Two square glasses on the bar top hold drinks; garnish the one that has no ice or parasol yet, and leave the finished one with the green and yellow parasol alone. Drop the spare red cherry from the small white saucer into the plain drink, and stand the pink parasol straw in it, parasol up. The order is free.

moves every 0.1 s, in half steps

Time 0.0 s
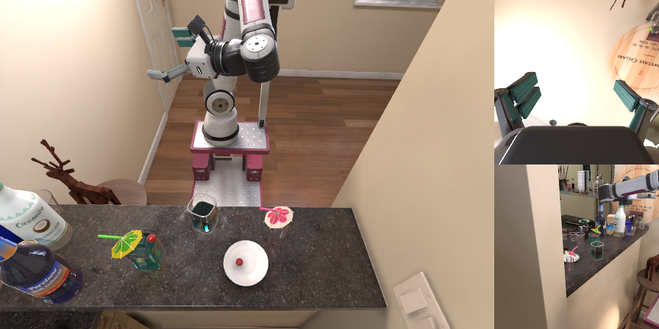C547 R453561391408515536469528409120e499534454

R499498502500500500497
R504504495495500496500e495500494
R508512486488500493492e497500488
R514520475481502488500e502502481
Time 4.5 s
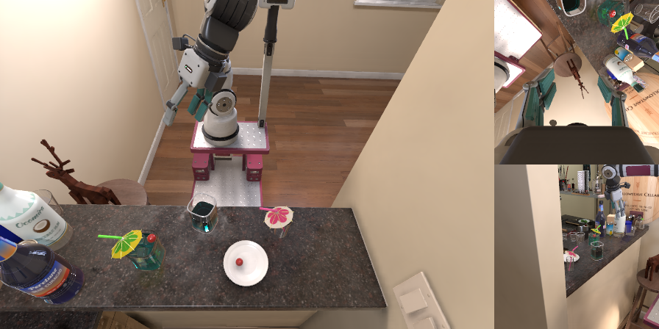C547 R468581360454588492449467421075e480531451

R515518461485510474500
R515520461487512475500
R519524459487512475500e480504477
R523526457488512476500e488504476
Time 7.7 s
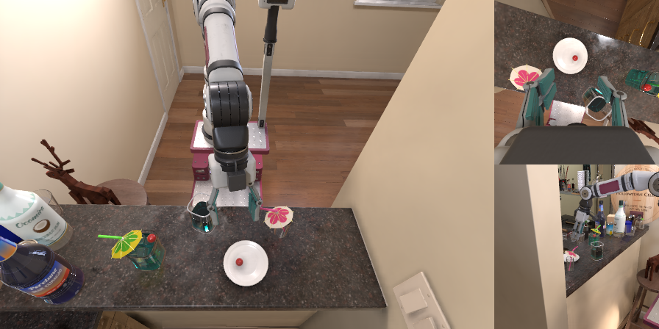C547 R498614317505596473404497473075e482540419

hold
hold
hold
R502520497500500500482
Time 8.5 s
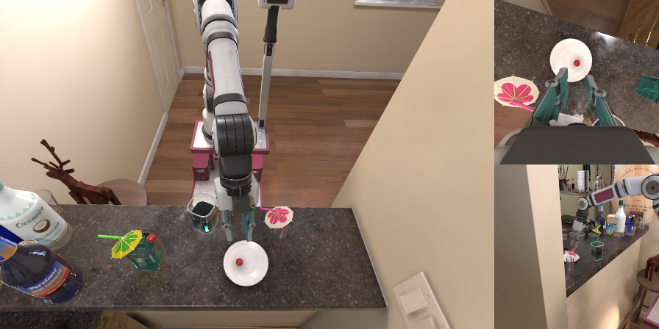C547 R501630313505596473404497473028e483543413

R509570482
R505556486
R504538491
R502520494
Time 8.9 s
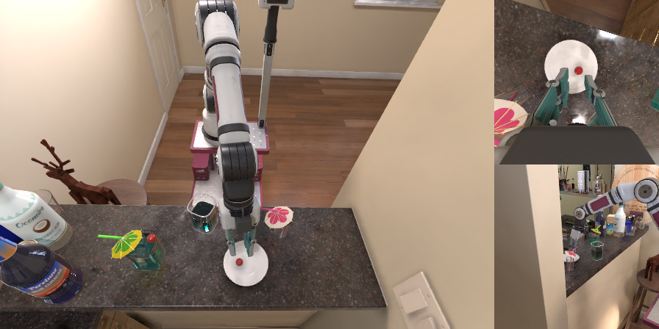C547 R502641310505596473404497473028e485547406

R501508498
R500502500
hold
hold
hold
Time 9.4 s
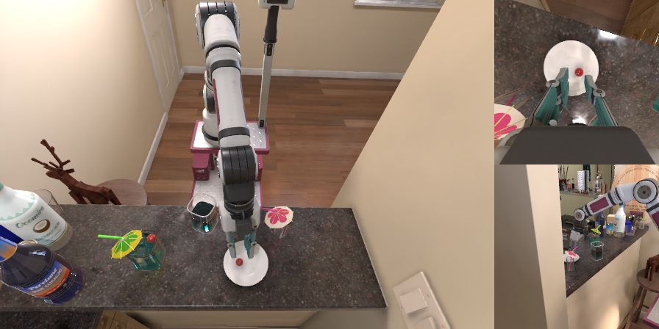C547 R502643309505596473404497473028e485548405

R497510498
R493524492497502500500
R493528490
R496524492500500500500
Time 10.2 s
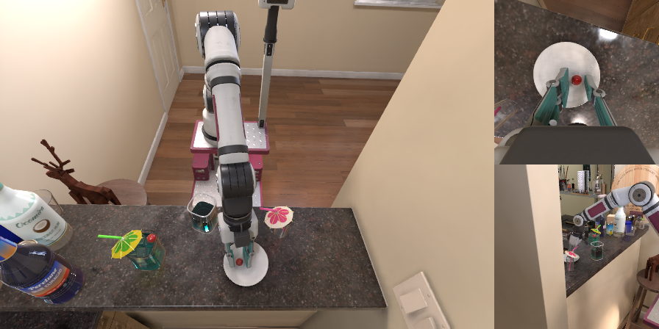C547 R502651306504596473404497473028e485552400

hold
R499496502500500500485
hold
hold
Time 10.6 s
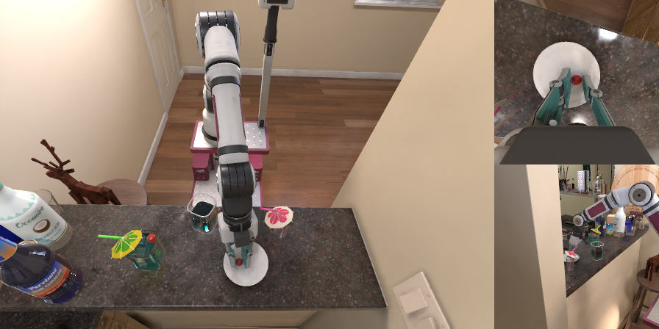C547 R501651307504596473404497473019e485552400

hold
R499498502
hold
hold
R498476503
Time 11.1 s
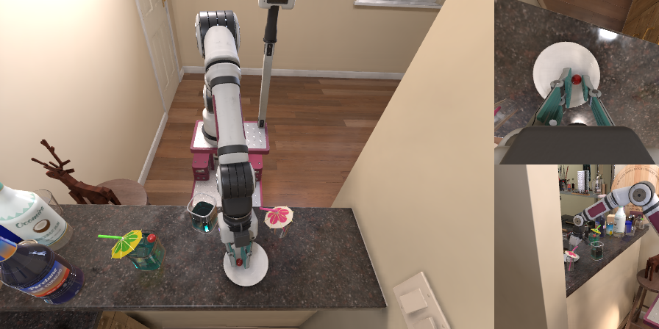C547 R501651307504596473404497473018e485552400

R494452508
R481432521498492503500
R466424535498484506500
R456416545498482506500
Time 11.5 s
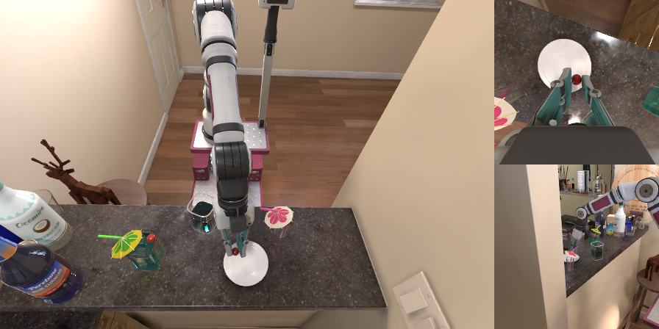C547 R498638311504596471406494468018e483546408

R453422549500480507500
R451434551500476510500
R451448551499474512500
R454468551499470512500
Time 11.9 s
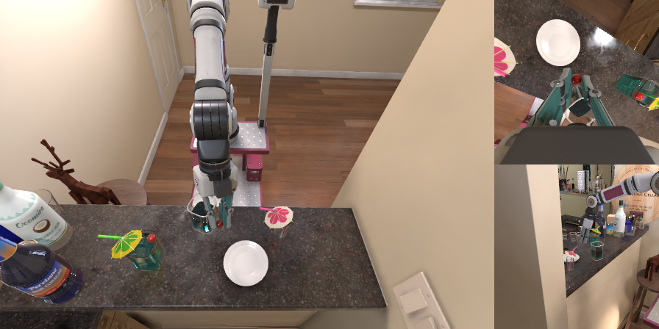C547 R487624321502596471413487452018e478538422

R455482546499468512500
R459494541499470512500
R464502538497474510500
R469508534498478509500
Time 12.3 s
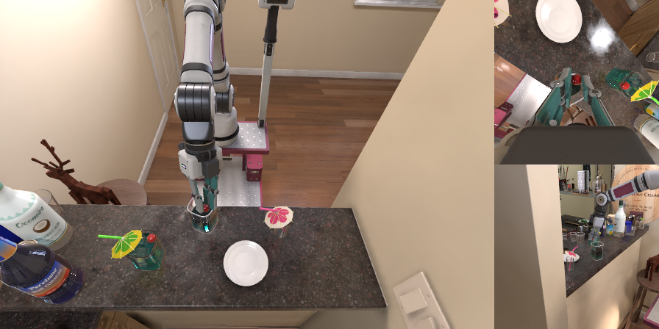C547 R479623330501595469427479435018e476535432

R473514529498486506500
R477516523500494503500
R485514516
R491508508
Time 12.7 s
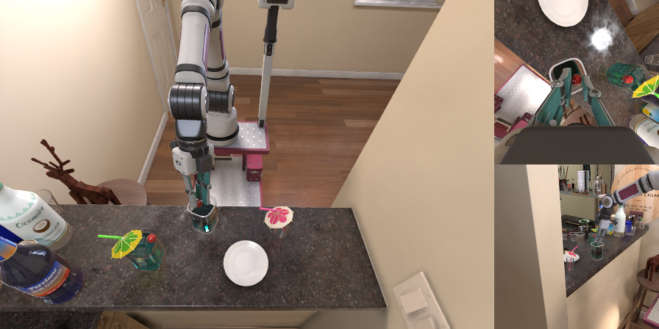C547 R474626335500595469432477430018e475534435

hold
hold
hold
R500498500499500502512
hold
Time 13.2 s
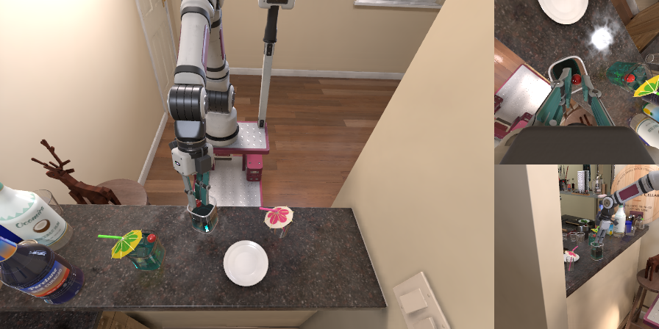C547 R473627335500595469432477430018e475534435

R500496503
hold
hold
hold
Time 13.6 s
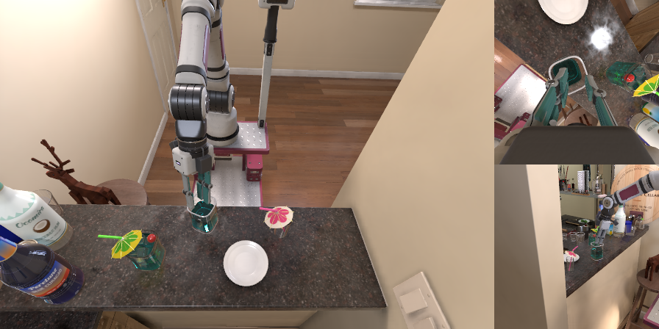C547 R474627336499595469433476430030e475534435

R510480500500490500500
R523462500502482501500
R538454499499474504500
R551458496498468506500
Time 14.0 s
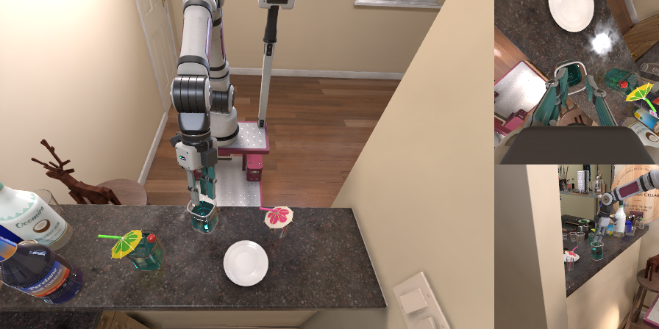C547 R478621335502595469442475422030e476534437

R561470496498466509500
R564482496498466509497
R565488497497466508500
R565488497498464506500
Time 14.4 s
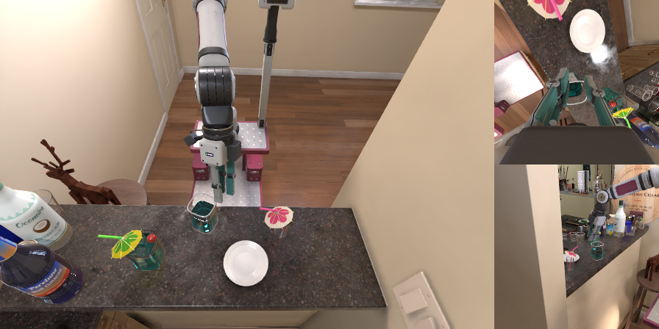C547 R492617334504595468465471411027e478534437

R564488498498464506500
R562490497497464508500
R561488496497466508500
R555490497500470507497
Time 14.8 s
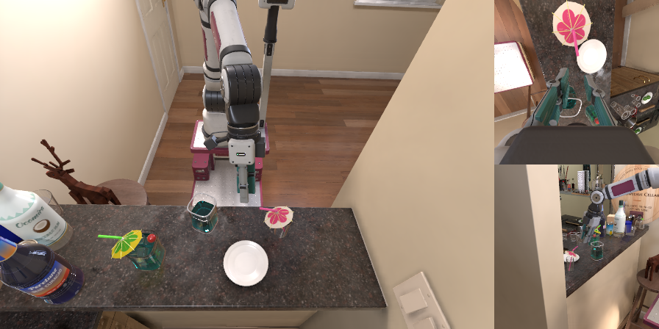C547 R506615333507594468492468405027e479534435

R550496497499474504500
R541502496499478504500
R532506494
R524508495
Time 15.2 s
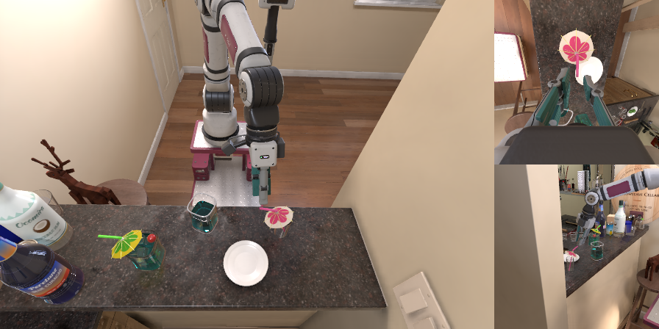C547 R515615332508595469507468405024e481536431

R511506498498500499500
R503500500
hold
hold
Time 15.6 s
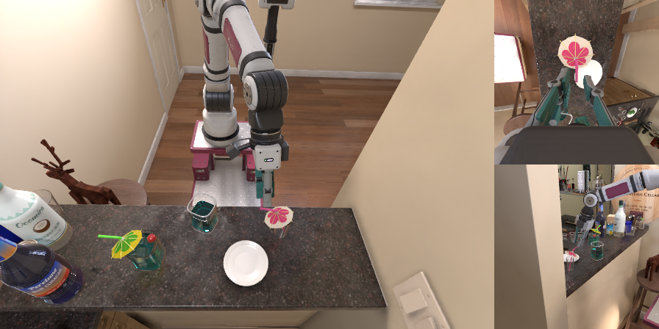C547 R517617331508594468507468406024e481536430

hold
R501512496
R502526491
R503532490
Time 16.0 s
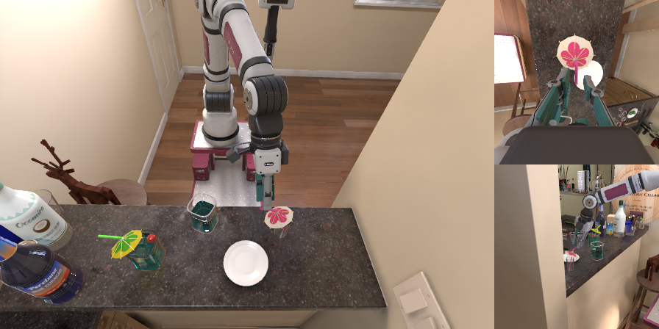C547 R517620330508595468507468406024e482536428

R502528491499500502500
R500522493
R502516494500500500500
R500508497
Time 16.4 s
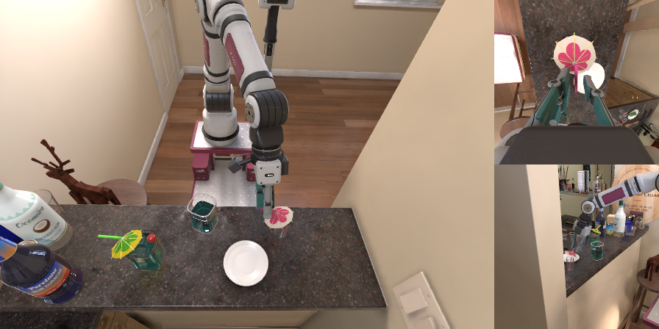C547 R518625328508595468508468406024e482538424

hold
R499496502
R500496503500500500476
hold
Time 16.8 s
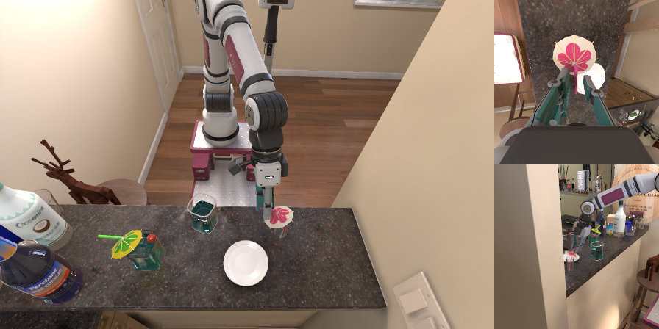C547 R518626328508595468508468406024e482538424

hold
hold
hold
hold
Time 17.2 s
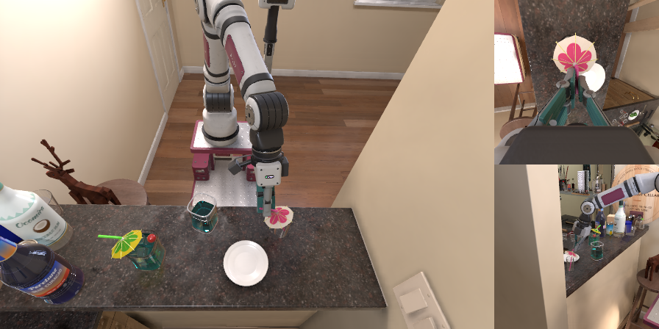C547 R518626328508595469508468406004e482538424

R493474502500502500500
R490450503500506500500
R486428505501510498500
R485420506501510498500
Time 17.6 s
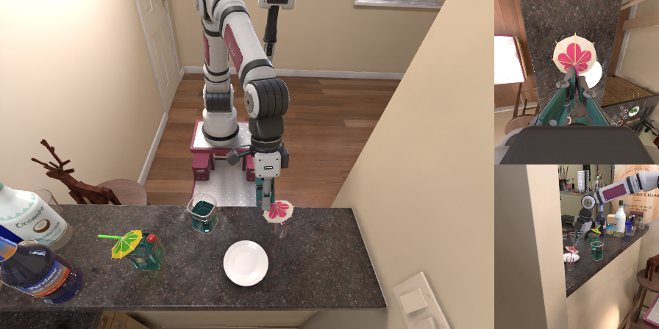C547 R516617328507595468504468405004e482537427

R478412509501512498500
R470420510503512500500
R445442516503516500500
R419468524504520498500
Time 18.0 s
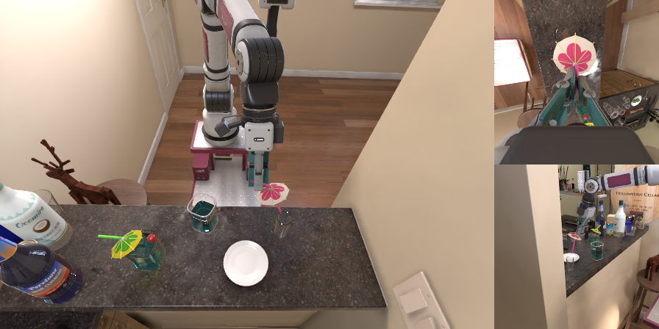C547 R509601331504595469494469405004e480535433

R401486528502522497500
R395496529502522497500
R397500530503522500500
R397498530503520500500
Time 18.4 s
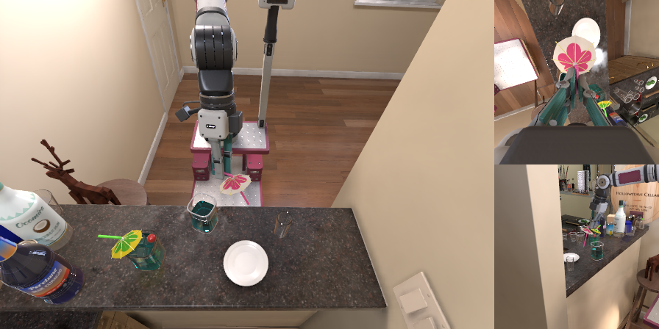C547 R487600337502595470478471407004e477533442

R402498526503520500500
R408500526503520500500
R420504522503516500500
R435508519501512498500
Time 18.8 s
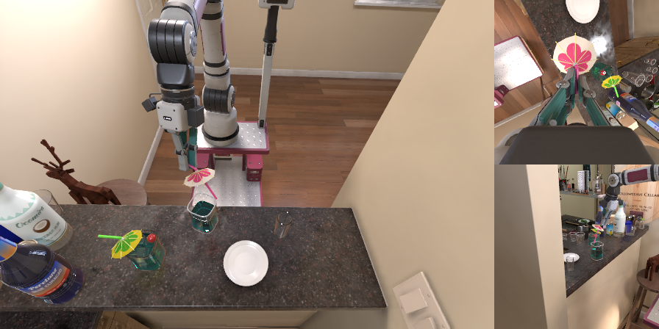C547 R467600342499596472465473410004e475532446

R456512512
R474510508
R488506503
R494502501
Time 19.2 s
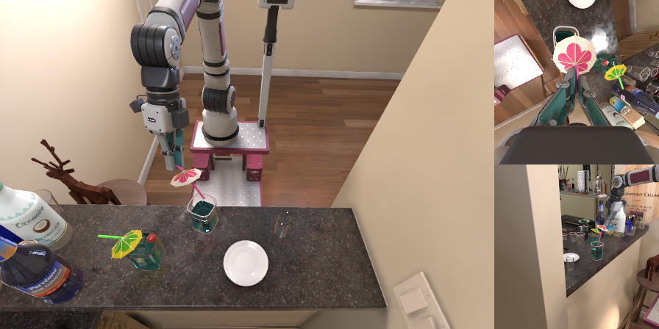C547 R460603344498596472462473411004e475532447

hold
hold
hold
hold
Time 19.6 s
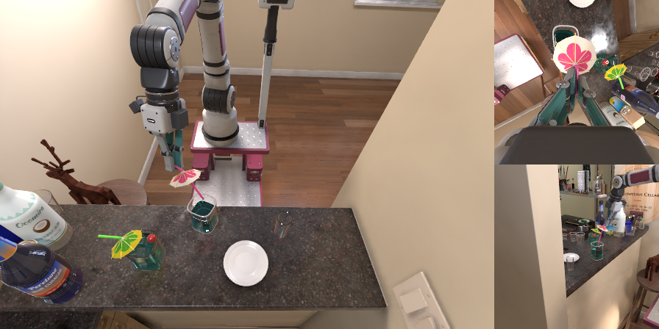C547 R460603344498596472462473411004e475532447

hold
R502496501
hold
hold
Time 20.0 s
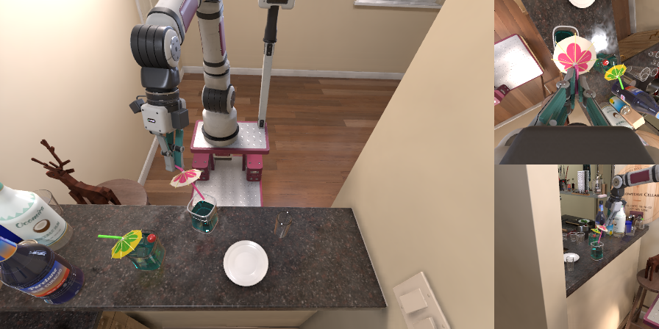C547 R460603344498596472462473411004e475532447

hold
R502520504498500499500
R504544505498500496500
R505558506495498494500
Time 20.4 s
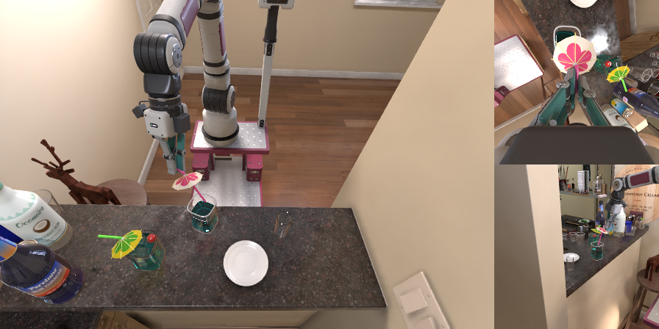C547 R461608344499596471462473412004e475532446

R504562508495498494500
R504554505496498495500
R505544504496500495500
R505534504
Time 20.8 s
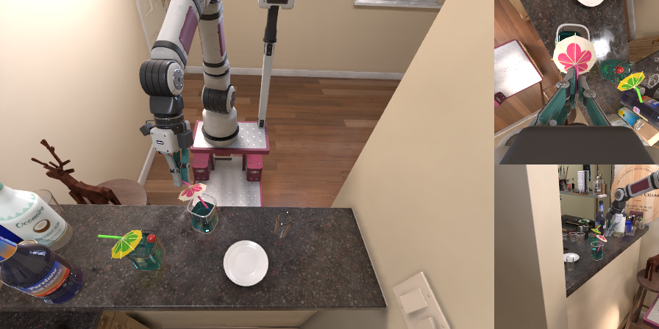C547 R462621345504595468462472412004e474532445

R504528501
R506524499
R504518501
R503508502
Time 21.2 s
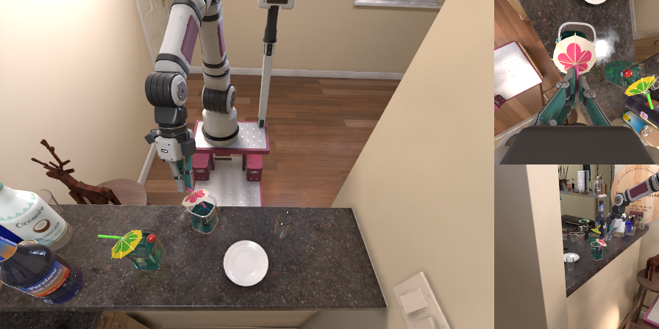C547 R463626345504595468461472412004e474532443

R502502501
hold
hold
R499496502500500500518
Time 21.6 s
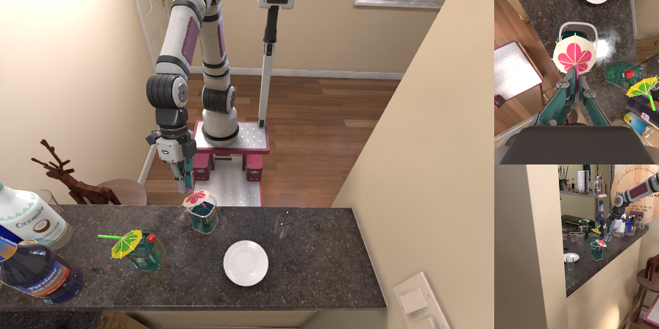C547 R463627345504595468462472412004e474533443

hold
hold
hold
R499494502
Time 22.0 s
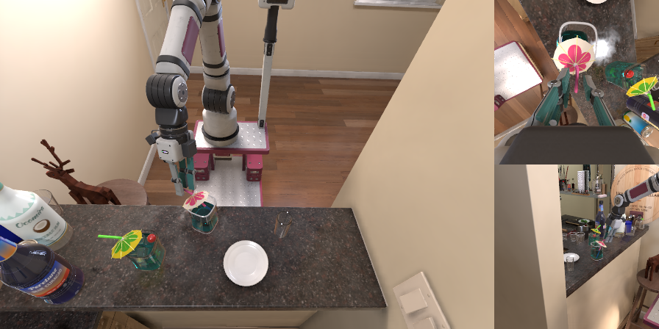C547 R463627345504595468462472412024e474533443

R500478507
R498456516500500500508
R498430526
R499416534500500500526
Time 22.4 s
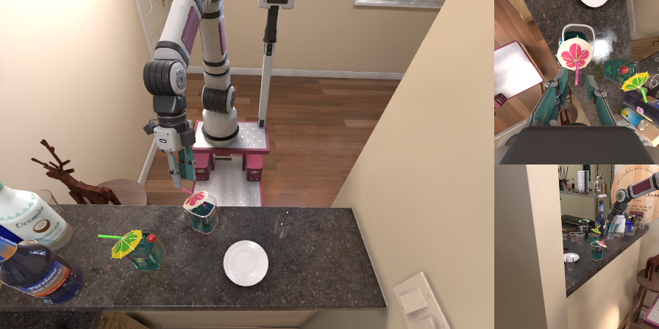C547 R463620347504595468462472412031e475532449

R501412538
R504420538500500500521
R505430534
R504444528503498500508
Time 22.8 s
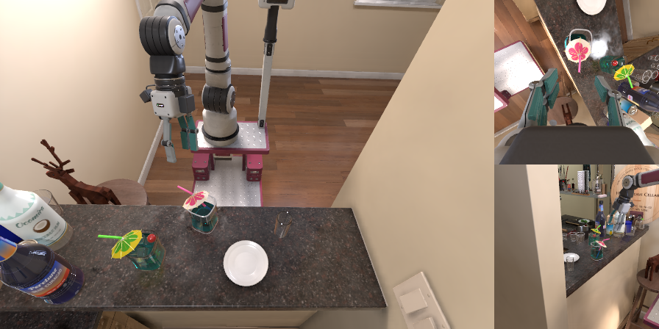C547 R463601356504594467462471412064e478531461

R501460521
R500474513500500500500
R501484508
hold
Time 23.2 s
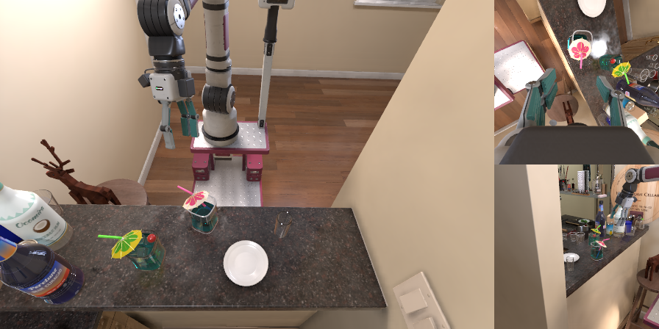C547 R464595359504595468462471412070e479531464

R500498500
hold
hold
hold
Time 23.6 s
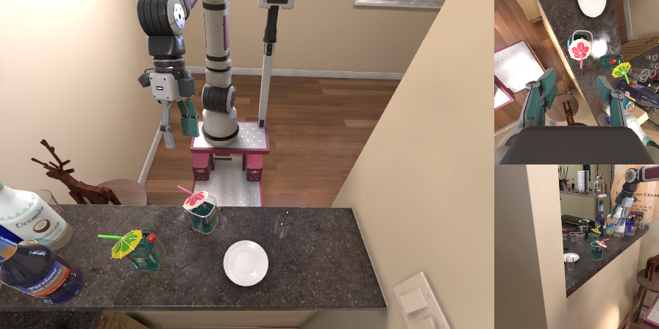C547 R464595359504595468462472412070e479531464

hold
hold
hold
hold
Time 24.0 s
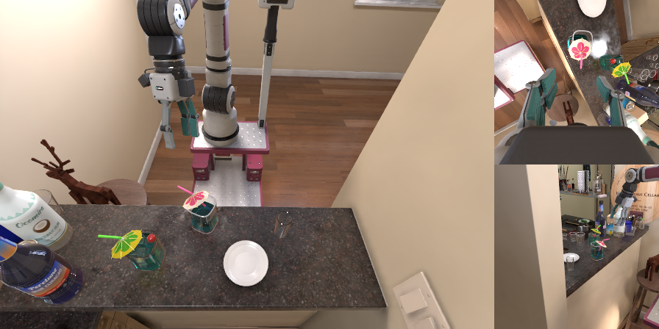C547 R464595359504595468462472412070e479531464

hold
hold
hold
hold
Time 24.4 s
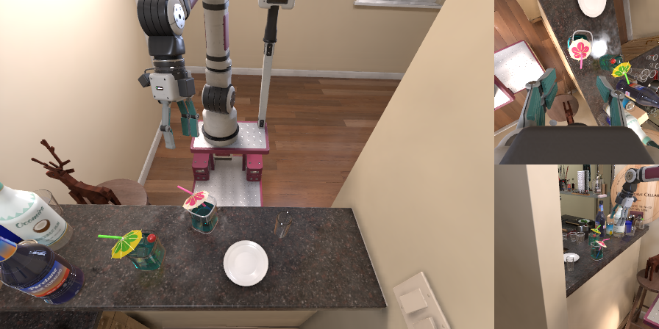C547 R464595359504595468462472412070e479531464

hold
hold
hold
hold
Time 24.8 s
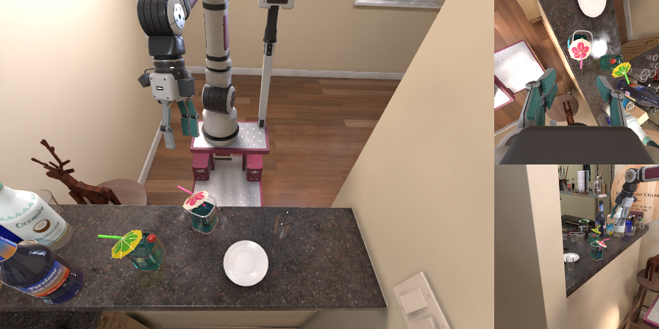C547 R464595359504595468462472412070e479531464

done
